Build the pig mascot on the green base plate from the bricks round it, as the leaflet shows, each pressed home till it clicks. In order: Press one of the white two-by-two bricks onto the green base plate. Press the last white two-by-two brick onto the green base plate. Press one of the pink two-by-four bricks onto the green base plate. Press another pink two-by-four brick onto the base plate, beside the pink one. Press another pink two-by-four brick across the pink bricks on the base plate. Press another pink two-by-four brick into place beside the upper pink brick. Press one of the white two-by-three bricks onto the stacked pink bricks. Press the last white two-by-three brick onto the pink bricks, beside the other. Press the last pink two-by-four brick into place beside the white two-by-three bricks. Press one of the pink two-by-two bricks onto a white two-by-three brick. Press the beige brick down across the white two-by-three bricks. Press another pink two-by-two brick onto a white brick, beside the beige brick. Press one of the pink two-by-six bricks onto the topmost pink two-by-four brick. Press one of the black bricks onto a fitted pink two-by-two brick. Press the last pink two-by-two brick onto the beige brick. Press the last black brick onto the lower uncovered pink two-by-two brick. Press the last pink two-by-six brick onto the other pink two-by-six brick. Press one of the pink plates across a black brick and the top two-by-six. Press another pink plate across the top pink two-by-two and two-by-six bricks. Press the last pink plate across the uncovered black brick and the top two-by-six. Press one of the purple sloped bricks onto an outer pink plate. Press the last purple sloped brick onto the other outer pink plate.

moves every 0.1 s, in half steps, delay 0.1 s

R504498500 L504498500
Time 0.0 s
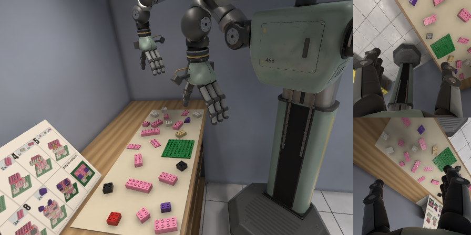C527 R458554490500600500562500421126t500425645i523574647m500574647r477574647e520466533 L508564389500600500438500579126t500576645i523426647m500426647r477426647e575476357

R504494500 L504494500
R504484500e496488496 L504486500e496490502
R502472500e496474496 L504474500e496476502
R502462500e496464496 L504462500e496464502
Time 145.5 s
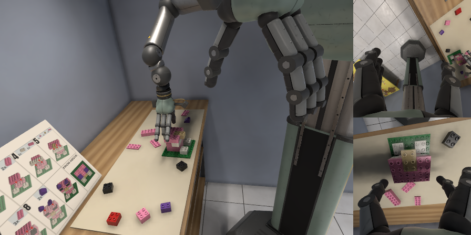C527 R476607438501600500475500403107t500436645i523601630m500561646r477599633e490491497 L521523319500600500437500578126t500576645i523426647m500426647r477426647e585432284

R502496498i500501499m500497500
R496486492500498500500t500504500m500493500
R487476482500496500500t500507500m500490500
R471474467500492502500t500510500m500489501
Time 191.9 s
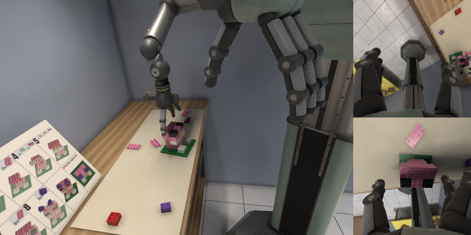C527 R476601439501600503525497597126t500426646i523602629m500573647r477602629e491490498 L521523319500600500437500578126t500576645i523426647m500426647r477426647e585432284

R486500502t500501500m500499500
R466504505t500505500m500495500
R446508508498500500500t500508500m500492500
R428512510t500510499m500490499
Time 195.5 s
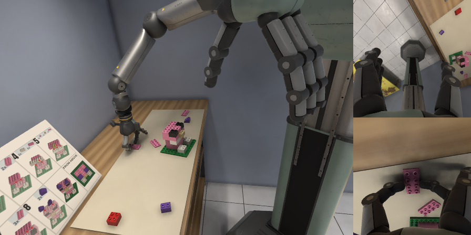C527 R429633447500600500527500596027t500477629i523601631m500522631r477603629e474506473 L521523319500600500437500578126t500576645i523426647m500426647r477426647e585431284

Rt500504500i500502498m500496500
Rt500505500m500495500
Rt500505500m500495500
Rt500504500m500495500
Rt500503500m500495500
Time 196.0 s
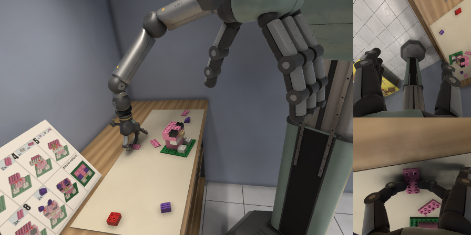C527 R429633447500600500527500596019t500481629i523600632m500517631r477603629e474506473 L521523319500600500437500578126t500576645i523426647m500426647r477426647e585431284

Rt500498500m500499500
Rt500500498i500502498m500496498r500499501
Rt500502497i500499500m500494496r500494505
Rt500504497i500496503m500492496
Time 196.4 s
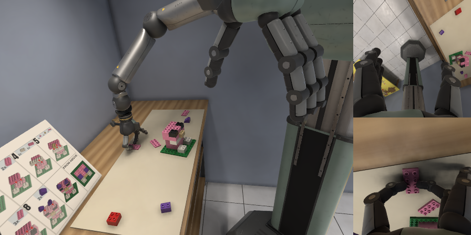C527 R429633447500600500527500596017t500480629i523599632m500515631r477602629e474506473 L521523319500600500437500578126t500576645i523426647m500426647r477426647e585431284

Rt500504498i500494505m500494497r500494505
Rt500502499i500496503m500497498r500494505
Ri500499500m500498499r500494505
Ri500501499r500493505
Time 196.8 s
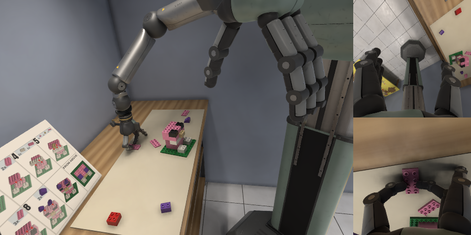C527 R429633447500600500527500596017t500480629i523592638m500515630r477595635e474506473 L521523319500600500437500578126t500576645i523426647m500426647r477426647e585431284

Ri500501499r500498502
Ri500497501r500501499
Ri500497502r500501499
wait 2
R504480500i500498501r500498501
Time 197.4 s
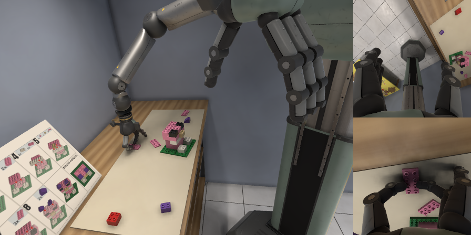C527 R429633447500600500527500596017t500480629i523590639m500515630r477591638e474506473 L521523319500600500437500578126t500576645i523426647m500426647r477426647e585431284

R506462500
R512440500r500497501
R524424499
R544418501498498500500m500497499r500499501
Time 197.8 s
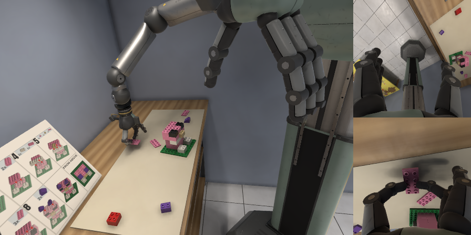C527 R431623447500600500527500596017t500480629i523588640m500515630r477589639e476502477 L521523319500600500437500578126t500576645i523426647m500426647r477426647e585431284

R562420500i500499501m500496498r500498501
R576428500t500503499i500497502m500495498r500496503
R588440499t500503498i500494503m500495497r500493504
R594452499500498498500t500504498m500494497r500494503
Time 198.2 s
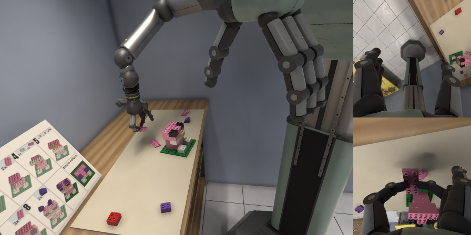C527 R445607447499600499526501596017t500480629i523586641m500515630r477586641e484493491 L521523319500600500437500578126t500576645i523426647m500426647r477426647e585431284

R598462499i500495502m500493496r500495503
R602472499500498498500i500496502r500496502
R602482499500498500500i500496502
R596494499500498500500m500494497r500497501e531496523 Le498500502
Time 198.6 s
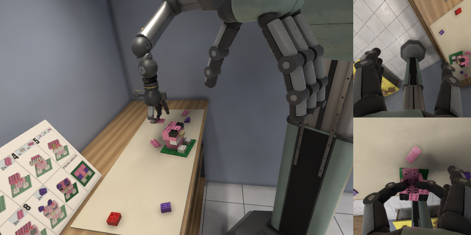C527 R466600446500600500525500597017t500480629i523580644m500515630r477580644e494488501 L521523319500600500437500578126t500576645i523426647m500426647r477426647e585432284

R582504499500498498500t500502499i500499500m500497499r500499500
R558516500i500504498m500498499r500504498
R536524501i500507497r500507497
R516522499i500507497r500507496
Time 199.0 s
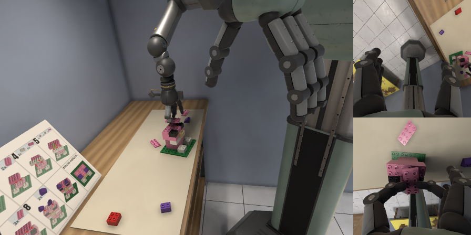C527 R481602446500600500524500597017t500480629i523580644m500515630r477580644e499487505 L521523319500600500437500578126t500576645i523426647m500426647r477426647e585431284

R506516500i500505497r500505497
R504508500
hold
Ri500502499r500502499
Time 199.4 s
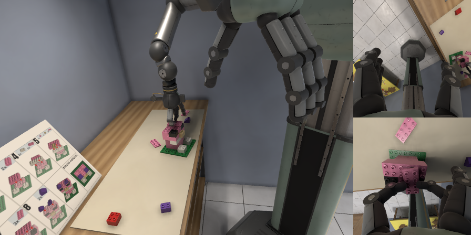C527 R482605446500600500524500597017t500480629i523586641m500515630r477586641e498488504 L521523319500600500437500578126t500576645i523426647m500426647r477426647e585431284

R502498500
hold
hold
hold
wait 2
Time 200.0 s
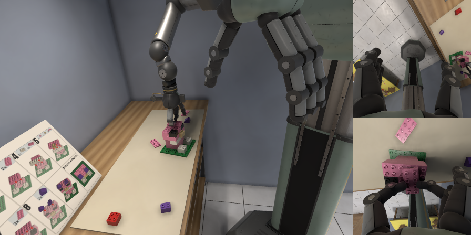C527 R482605446500600500524500597017t500480629i523588640m500515630r477587640e498488504 L521523319500600500437500578126t500576645i523426647m500426647r477426647e585431284

R504486502
R504474504500502502500
R504476510500512502500
R507484518500520500500
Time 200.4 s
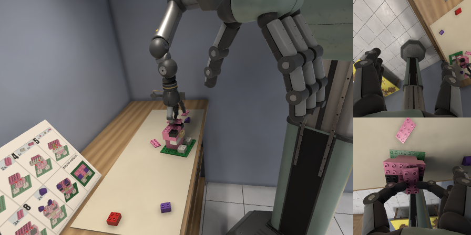C527 R482602447500600500526501597017t500480629i523588640m500515630r477587640e500487505 L521523319500600500437500578126t500576645i523426647m500426647r477426647e585431284

R505502516500520500500
R504516512500514500500
R504520506
R502514502500502500500
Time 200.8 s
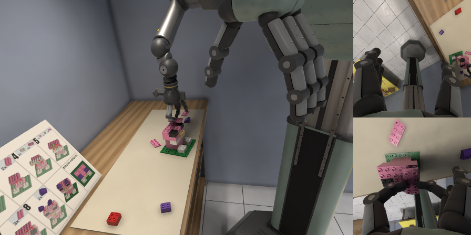C527 R483603450500600500538500593017t500480629i523588640m500515630r477587640e502486506 L521523319500600500437500578126t500576645i523426647m500426647r477426647e585431284

R502506500
hold
hold
hold
